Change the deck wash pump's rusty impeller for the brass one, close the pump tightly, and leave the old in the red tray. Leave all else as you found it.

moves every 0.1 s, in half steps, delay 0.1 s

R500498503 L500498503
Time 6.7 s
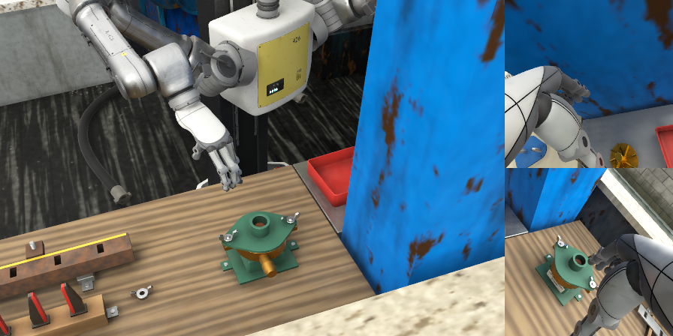C542 R475675450500600500568500426104t509490633i525612635m507613635r489613631e400614531 L588654498500600500432500574104t509510633i525388635m506387635r489387631e624620585

B498498495
B492493483
L498498504 B484485466
B477478451
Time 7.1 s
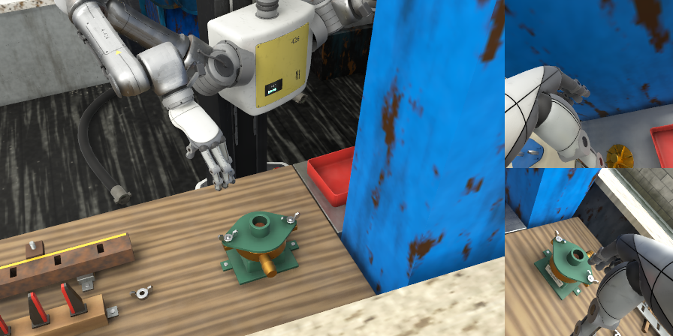C542 R469675451499600500565501424104t509490633i525612635m507613635r489613631e397614533 L583654495499600500435499576104t509510633i525388635m506387635r489387631e622620582

B471474439
B467471432
B466470429
B468471431
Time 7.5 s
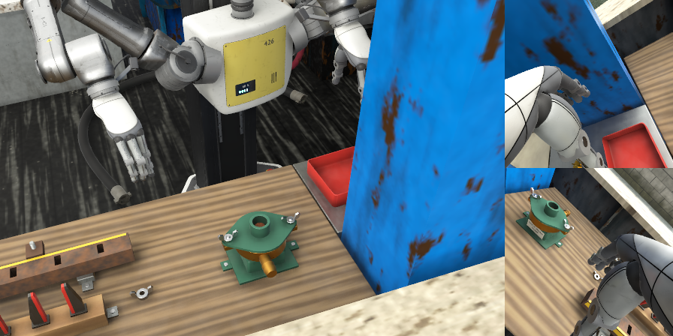C542 R424675461500600500551500414104t509490633i525612635m507613635r489613631e371614553 L545654485500600500449500586104t509510633i525388635m506387635r489387631e601620564

B471475438
B476479449
B483485464
B492492481
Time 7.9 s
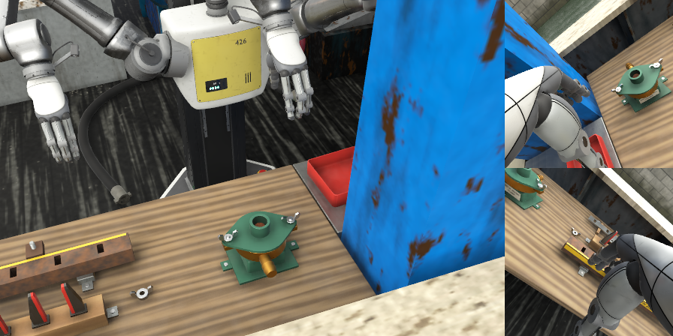C542 R386675477500600500536500407104t509490633i525612635m507613635r489613631e348614578 L509653481500600500464500593104t509510633i525388635m506387635r489387631e576620549

hold
hold
hold
hold
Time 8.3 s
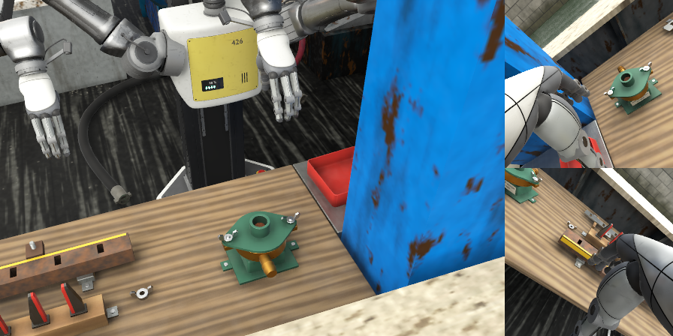C542 R383675479500600501534501406104t509490633i525612635m507613635r489613631e344614583 L506654480500600501466499594104t509510633i525388635m506387635r489387631e572620547

hold
hold
hold
hold
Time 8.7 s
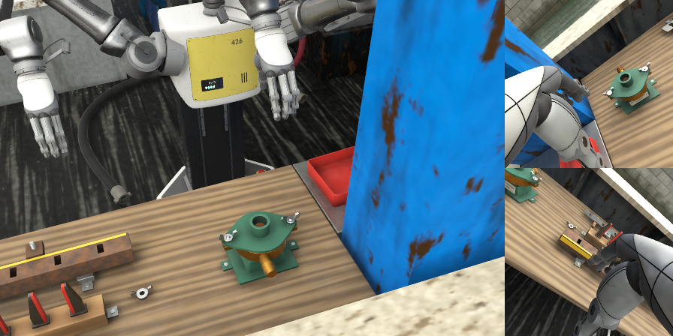C542 R382675479500600500534500406104t509490633i525612635m507613635r489613631e344614583 L505654480500600500466500594104t509510633i525388635m506387635r489387631e571620546

Li499500500m500503500
Li497500500m499521497r499514501
Li494500500m499551481r499542493
L500498503i493500500m500558455r500564464
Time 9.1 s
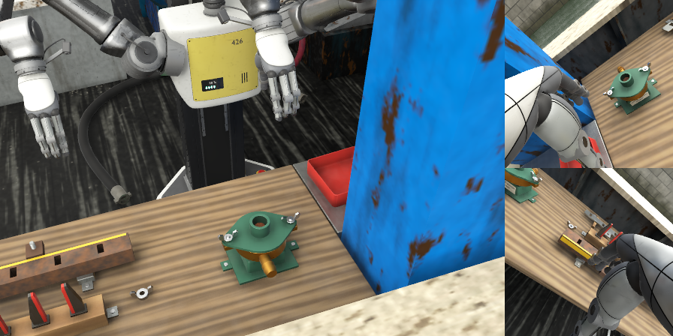C542 R382675479500600500534500406104t509490633i525612635m507613635r489613631e344614583 L505654480500600500466500594093t509510633i522388635m506414630r488406631e571620547

Lm501539452r501550446
Lm501513467r502524455
Lm501501489
Lm500500496r501501493
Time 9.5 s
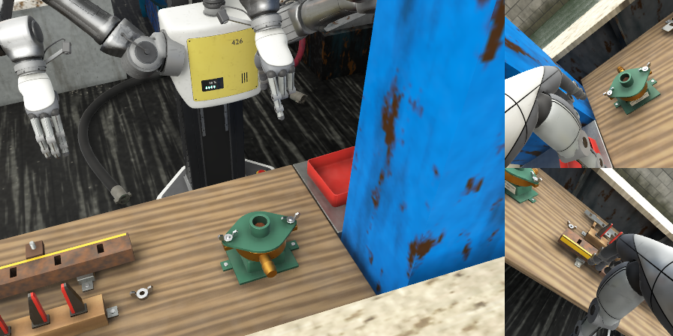C542 R382675479500600500534500406104t509490633i525612635m507613635r489613631e344614583 L505654480500600500466500594073t509510633i517389635m506453582r489457578e571620546

L502498503r500499495
Ri499500500m500497500 Lr500499496
Ri497500500m499479497r499486501
Ri494500500m499449481r499458493
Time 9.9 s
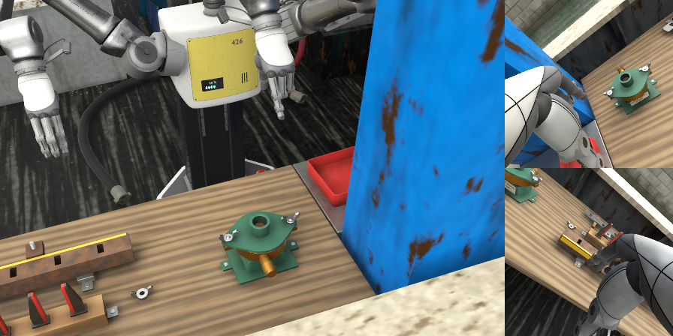C542 R382675479500600500534500406103t509490633i524612635m506605635r488610632e344614583 L505654480500600500466500594073t509510633i517389635m506453580r489456572e571620547

Ri493500499m500442455r500436464
Rm501461452r501450446
Rm501487467r502476455
Rm501498488
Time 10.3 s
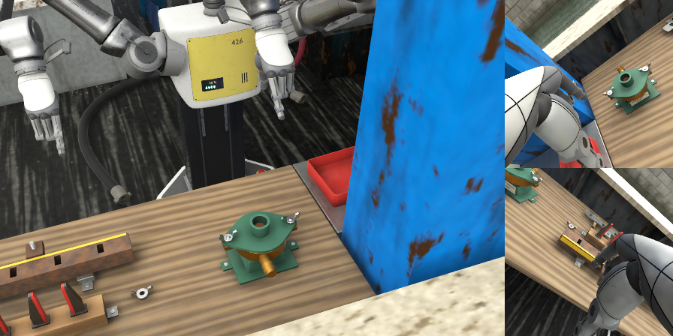C542 R382675479500600500534500406074t509490633i517612634m506548588r488544587e344614583 L505654480500600500466500594073t509510633i517389635m506453580r489456572e571620547

Rm500500496r501499493
Rr500501495
Rr500501496
hold
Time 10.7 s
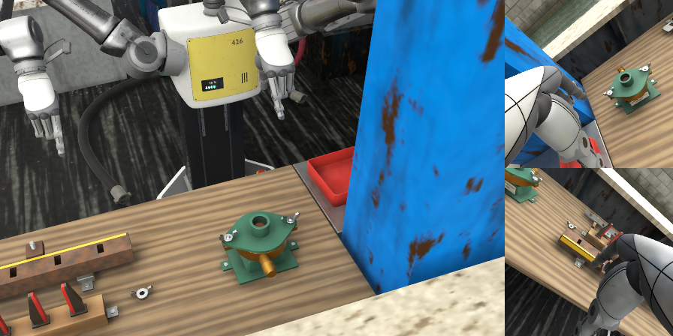C542 R382675479500600500534500406074t509490633i517612634m506547580r489543572e344614583 L505654480500600500466500594073t509510633i517389635m506453580r489456572e571620547

hold
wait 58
R507498500493498497500t501504501i500493502 L502502499t500496501i499502501
R517498496487498492500t501507501i499489502 L504506492500502500500t501493501i499505501
R528498490478496486500t502509500i500487501 L505512487500504500500t502490501i500509501
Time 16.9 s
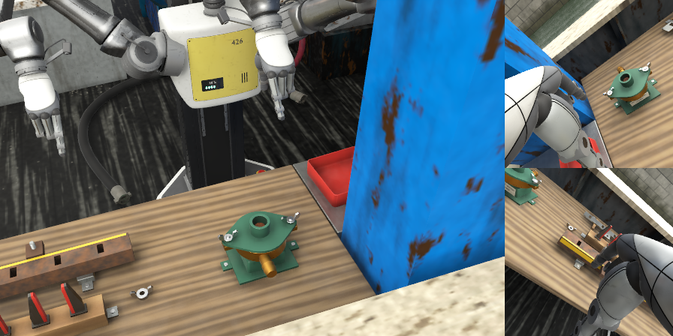C542 R383675479501600498535497406069t509492634i517608635m506547580r489543572e344615583 L505654480500600500466500594070t509508634i516391635m506453580r489456572e571620546

R534500486473494482500t502510500i500489500 L507516483t502490500i500510500
R538500485470494482500t502510500i500490500 L507518478500504500500t501491500i500510500
R538500485469494480500t502510500i500490500 L508520473500506500500t502491500i500509500
R540500484468494479500t502510500i500490500 L510524469498506501500t502490500i500510500
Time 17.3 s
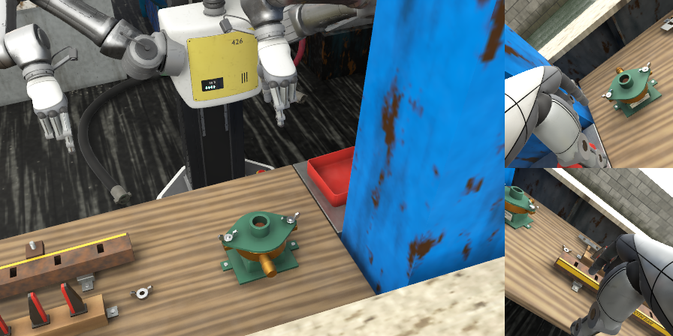C542 R390675475514597479537476410049t511505634i516593636m506547580r489543572e339621585 L506658475500600501469499595051t511495634i516404636m506453580r489456572e572622545

R540502484468492479500t502511500i500495500 L510528466498506501500t502490500i500509500
R540502484467492481500t502509500i500496500 L510528466498506501500t502491500i500509500
R540502484467494481500t501503500i500496500 L510528466500506500500t500498500i500503500
R539502482469494480500t500501500 L510528466499506498500t500486498i501515498m500500497r500500497
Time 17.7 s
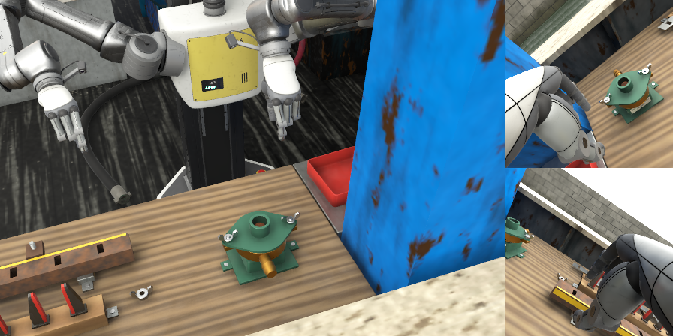C542 R399676470529587459536451421033t513517634i516585636m506547580r489543572e332632584 L508663468500600501473499596033t513484634i516415636m506453580r489456572e572627542

R545502481469492480500t500501500 L512528465497506500500t500501500i500502500m501500500r500500499
R564506470472490485500t500498500 L509526464498506501500t500500501i500499500m500500501r500500501
R582508460480488492500t500503500i500494499m500500499r500500499 L512528465498506501500t499503500
R593508452495486503500t500502500i499500500m500499500r500500499 L512530465498506501500r500500501
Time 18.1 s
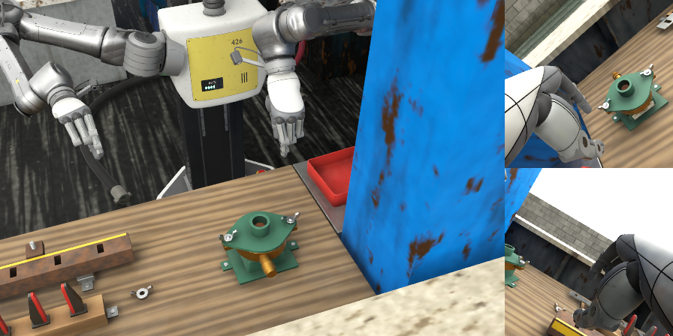C542 R411676463541573445533432435032t513517634i517582636m506547580r489543572e325647575 L510669460500600500477500597030t513482635i517419636m507453580r489456571e572632539

R594506449505486511500r499500500e526474374 L513528466498506501500
R582508457510488515500i500503500m500500501r500500501 L510522473500506500500
R564504465510492515500 L505516479
R554504472512494514500 L503512483498504501500
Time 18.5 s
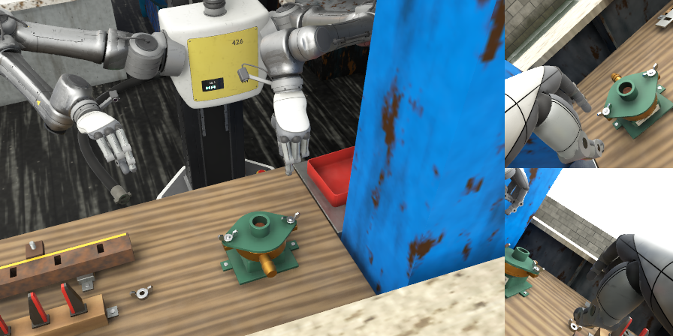C542 R430679453540579453545438436029t513519634i516582635m507547580r489543572e330643547 L512676452500600501482499598029t513481634i517418636m506453580r489456572e571637536

R557504470513494515500 L506514481498504501500
R566506466514492517500 L509518479500504500500
R573508461517490520500 L510520476499504498500
R582508457519488523500 L509520474497504500500
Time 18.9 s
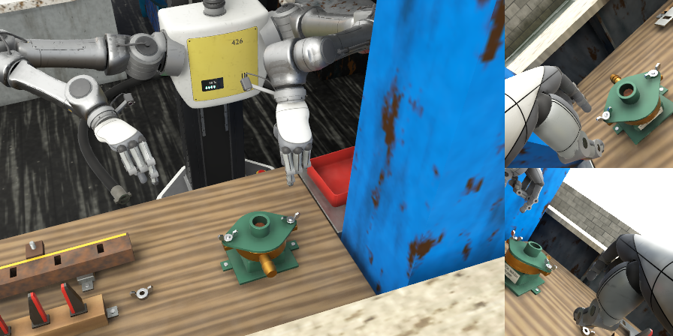C542 R440681446534586463554450433029t513519634i516583635m506547581r489543572e333649533 L513679448500600501484499599029t513481634i517418636m506453580r489456572e571639535

R592506453520486525500 L509520474498504501500
R596506449521486527500 L507520475500504500500
R598506448521486527500 L507518478500504500500
R595506451520486525500 L506514481498504501500
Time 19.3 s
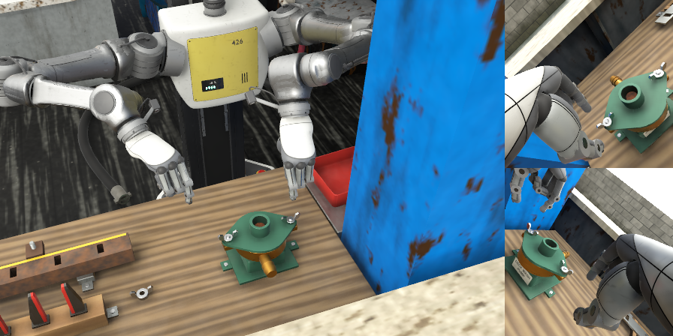C542 R458684436520596480568472433029t513519634i516583635m506547581r489543572e349655508 L515683442500600501487500599029t513481634i517418636m506453580r489456572e569643532

R590506451519486523500 L506512484498504501500
R579506459517488520500 L505510487
R566504466513490518500 L505510489500502500500
R549500473509492513500 L503506493
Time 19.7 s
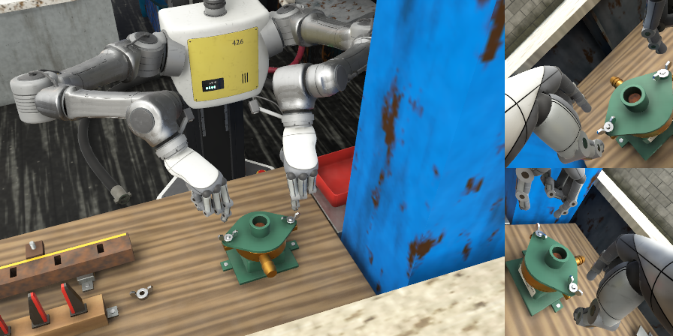C542 R476687427504600497578495438029t513519634i516583635m506547581r489543572e378654488 L516687438500600501490499599029t513481634i517418636m506453580r489456572e568646531

R535500483506496508500 L502502496497502500500
R519500492502498503500 L502500499
hold
hold
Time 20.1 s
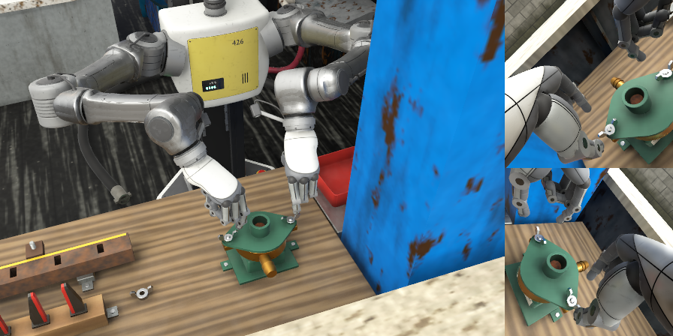C542 R481688424500600500580500440029t513519634i516583635m506547581r489543572e386653485 L516687437500600499491501600029t513481634i517418636m506453580r489456572e568647530

L500498503
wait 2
L501498504
R501494504 L502496506
hold
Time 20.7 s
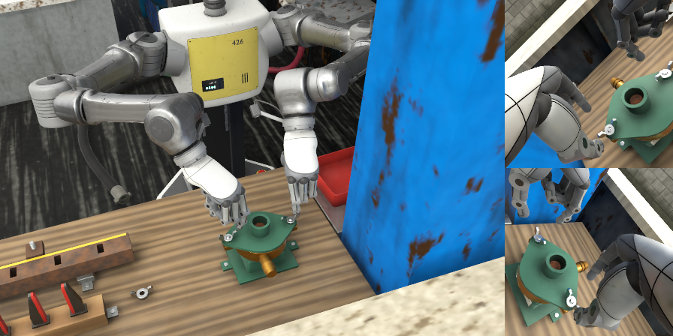C542 R481688424500600500580500440029t513519634i516583635m506547581r489543572e386653485 L516688437500600499490501600029t513481634i517418636m506453580r489456572e568647530

hold
L500498503
hold
R496502508 L497502510
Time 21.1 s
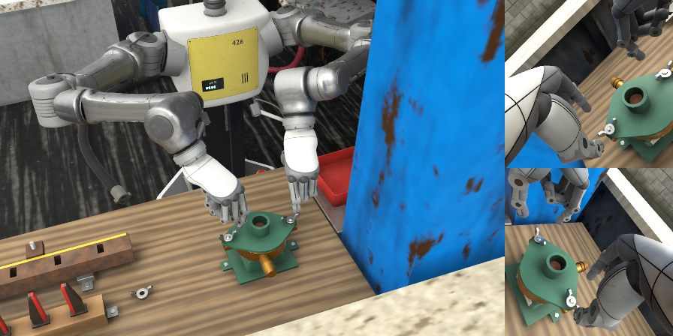C542 R481687424500600500580500440029t513519634i516583635m506547581r489543572e386653485 L516687437500600499490501600029t513481634i517418636m506453580r489456572e568647530

R485508518 L493508522
R474516528 L488516535
R464522535 L483522546
R464528535 L481528545
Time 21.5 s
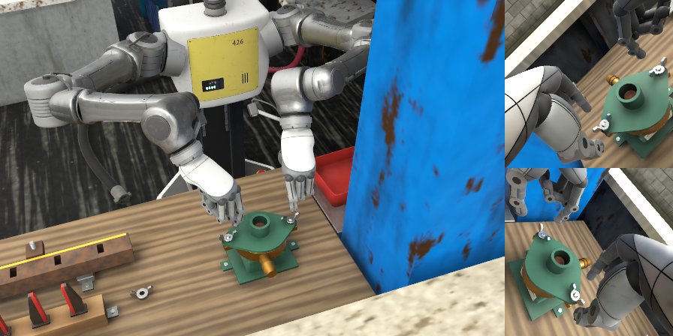C542 R477690428500600499580499440029t513519634i516583635m506547581r489543572e379655487 L514690442500600499490501600029t513481634i517418636m506453580r489456572e571647532

R471530528 L485530535
R483532517501500502500 L492532523503500500500
R492532510 L498532511
R495526496e497510500 L496526498
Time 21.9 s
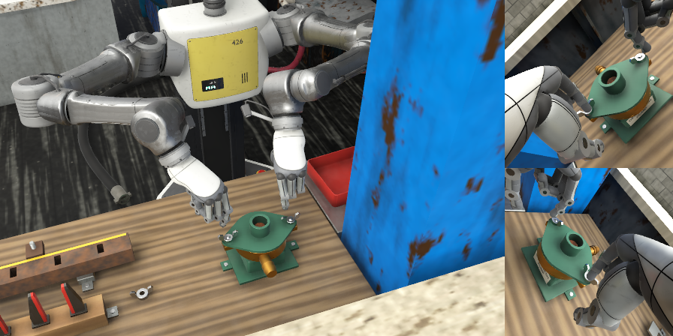C542 R471696432500600500580500440029t513519634i516583635m506547581r489543572e373657490 L511697448500600500490500600029t513481634i517418636m506453580r489456572e573649533

R486512476e503504498 L487512478
R488502462 L486502463
R506498457 L503498456
R531498464 L530498462
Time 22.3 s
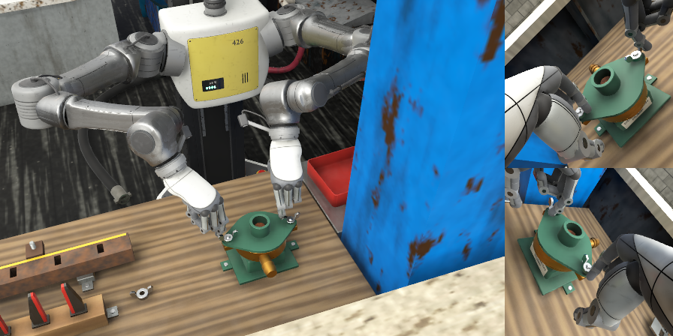C542 R469699428500600500580500440029t513519634i517581635m506547581r489543572e374658489 L509699444500600501491499600028t513481634i517420635m506453580r489456572e569651530

R549498483 L549500480498500501500i499497500
R553498509i499504500 L553498506
R541496534 L545496532i499496500
R521496551i499504501 L525494549i499498500
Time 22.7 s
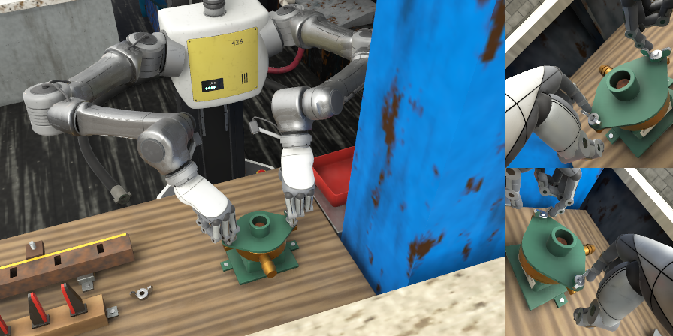C542 R478699424500600500580500440029t513519634i516581635m507547581r489543572e382659485 L517699439500600500491500600030t514481634i517416636m506453580r489456572e574652532

R492496555 L496496554i499501500
R469496543 L473496546
R453498521i501496500e462492519 L455496527i500505500
R452498495i501494499 L450498501i501506499
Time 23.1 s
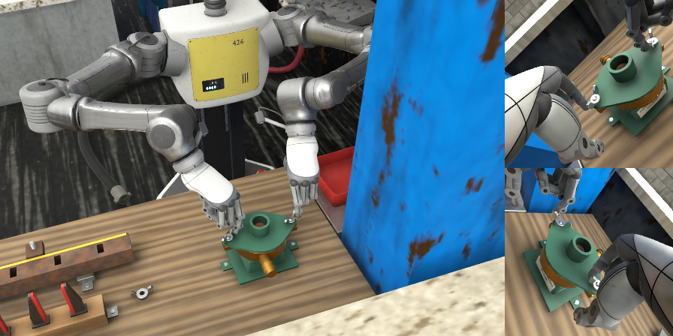C542 R477699433500600499580500440032t513519634i515588636m507547581r489543572e377658487 L517699448500600499491501600032t514481634i515412636m506453580r489456572e577650535

R459498470i501493499 L454498476i501507499
R479498456i501493499 L472498461i501505500
R506498449i500496500 L498500452
R531498461i499499500 L524500458i501499501
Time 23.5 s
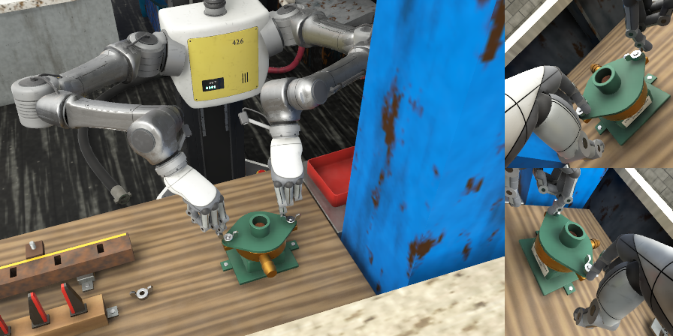C542 R469699427500600500580500440028t513519634i517579635m507547581r489543572e376658488 L509699443500600500490500600027t513481634i516422635m506453580r489456572e568651530

R549498483i499502500 L546500475
R551498510i498505500 L553498499i500496500
R541498534i499507501 L547498525i499495500
R521498551i499507501 L529496545i499496500
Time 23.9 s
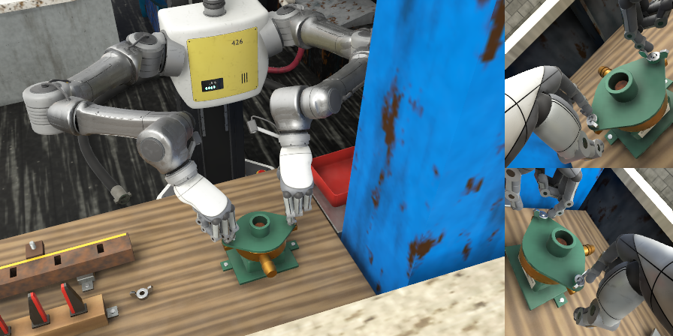C542 R476699424500600500580500440026t513519634i516577635m507547581r489543572e381658486 L515699439500600500491500600027t514480634i517421635m506453580r489456572e571652530

R495496555 L505496555i499499500
R471496542 L480496548
R454498518i501497500e464494518 L461496528i500504500
R458498500i501495500 L458496510i500505500
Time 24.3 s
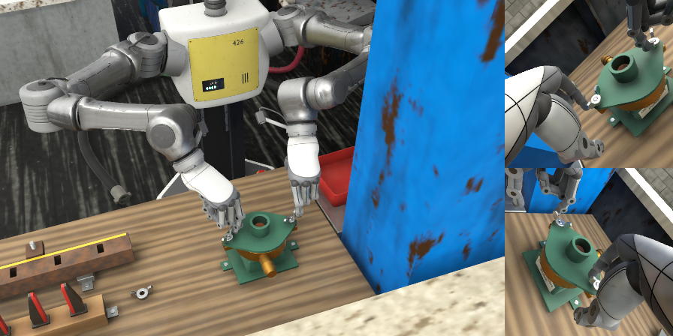C542 R476699433500600499580500440032t513520634i515588636m507547581r489543572e375657489 L517699448500600499491501600031t514481634i516413635m506453580r489456572e577650535

R476498497i501493500 L472498502i501506500
Ri501493499 Li501505500
Ri500495499 Li501504500
hold
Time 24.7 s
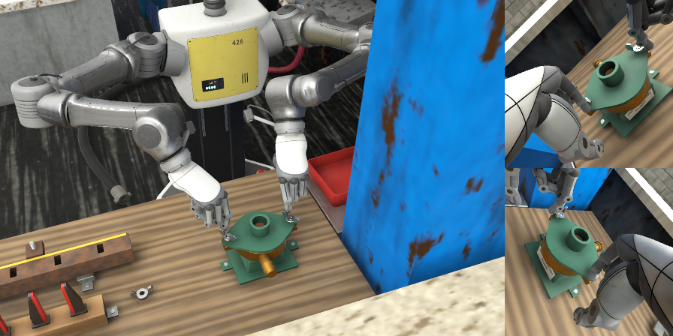C542 R471699433500600500580500440029t513519634i517582635m507547581r489543572e373657490 L512699448500600500490500600029t513481634i516418635m506453580r489456572e574649533

R494498492 L492498496
R484496474 L479498483i501500500
R487496460 L477498467
R505498455 L492500454i501498500
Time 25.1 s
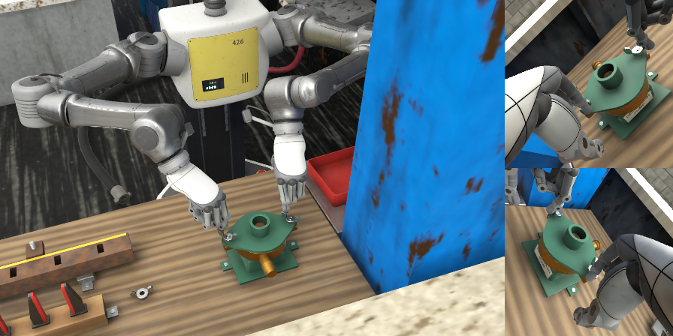C542 R470698429500600500580500440028t513519634i517580635m507547581r489543572e374657489 L510698446500600500490500600027t513481634i516421635m506453580r489456572e570650531

R531500464i499502501 L518500456
R550500484i498504501 L543500470i500496500
R554498511i498505501 L554498496i499495500
R543496536i499506500 L551496523i499495500
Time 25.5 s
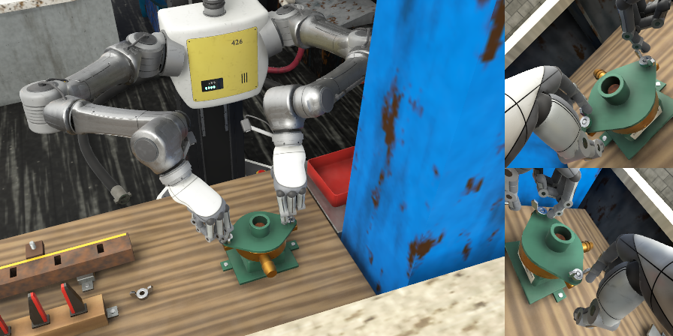C542 R474698423500600500580500440027t513519634i516578635m507547581r489543572e380658486 L512699438500600500491500600027t514480634i518421635m506453580r489456572e568652529

R520496552 L533496543i499496500
R490496556e470494513 L511496554i499499500
R468496542e464490518 L484496550i499502500
R452496519i501497500 L462496536i499504500
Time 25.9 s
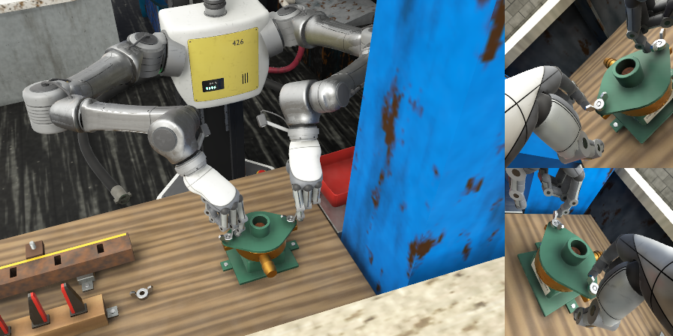C542 R478698432500600499580500440032t513519634i515587635m507547581r489543572e377657488 L519699446500600499491501600032t514481634i516412635m506453580r489456572e578650535

R452498495i502495500 L450496513i500506500
R461498469i501493500 L451496486i501507500
R481498455i500493500 L464498466i501506500
R506500449i499495500 L487500453i501503500
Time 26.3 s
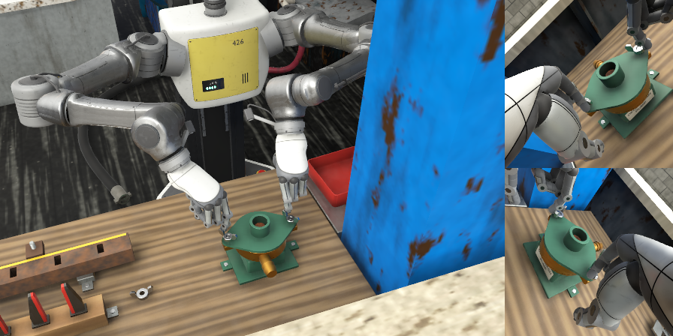C542 R470698431500600500580500440031t513519634i518585636m507547581r489543572e373657490 L511698448500600500490500600030t513481634i515417635m506453580r489456572e573649533

R531500461i499499500 L514500454
R549500483i499502500 L539500465
R552498512i499504500 L551500489i500497501
R543498536i499506500 L551498518i500496501
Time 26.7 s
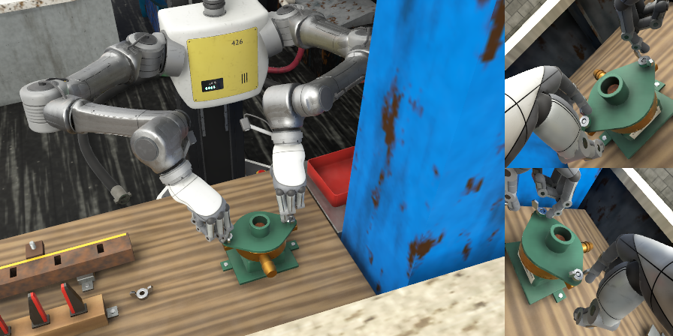C542 R474698423500600500580500440026t513519634i517576635m507547581r489543572e380658486 L512698439500600500491500600027t514481634i517422635m506453580r489456572e568651529

R521496551i499506500 L539496538i499495501
R493494556i500504500 L518496551
R468494545 L491496553
R451496520i501497500e462492519 L466496541i500503499
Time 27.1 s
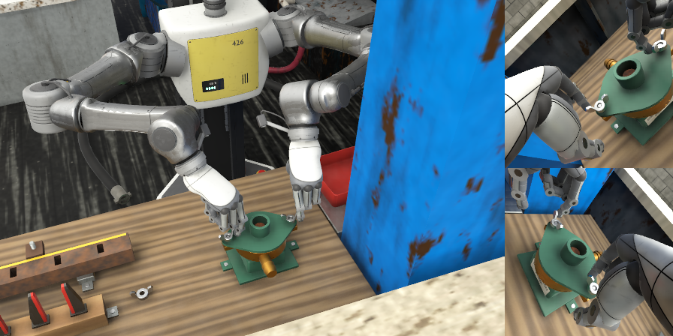C542 R478698432500600499580500440031t513520634i515587635m507547581r489543572e377657488 L519698445500600499491501600031t514481634i516414636m506453580r489456572e577650535

R451498493i501495500 L452496519i500505499
R463498468i500493500 L450498491i501506499
R482500454 L462498470
R509500450i499496500 L482500454i501503500
